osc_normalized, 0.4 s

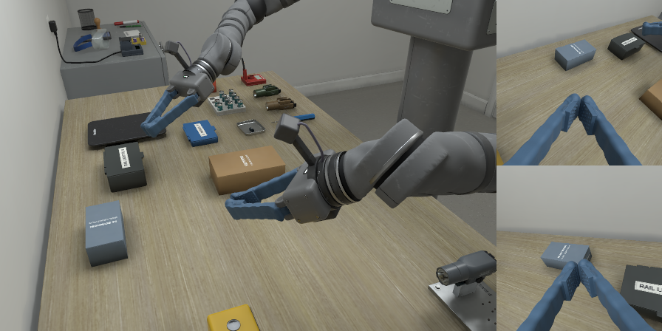R 735 -89 162, 84 35 -42, 33 -94 -12, 0. L 696 264 171, 48 -71 -51, -80 -59 7, 0. Camera 895 721 539, -37 -77 -51, -89 45 -4

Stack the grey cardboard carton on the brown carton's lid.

[0.431, 0.260, -0.220, -0.080, -0.011, -0.047, 1.00, 0.342, -0.138, -0.217, 0.091, 0.015, 0.146, 1.00]
